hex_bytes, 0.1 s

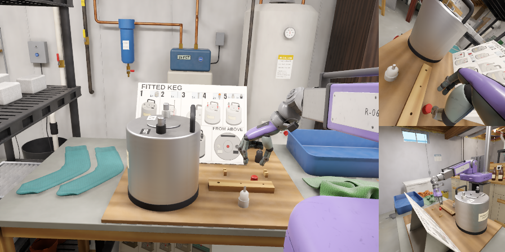R 217 395 842, 0 100 0, -95 0 31, 34, tips 15 23 122, 24 72 123, 6 72 123, -8 31 78, -18 32 70. Base. Camera 490, 1 32 95, 100 -3 0

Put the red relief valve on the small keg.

7F07EF86F7FD8017A0A23800800800800800800800800800800800800800800800800800800
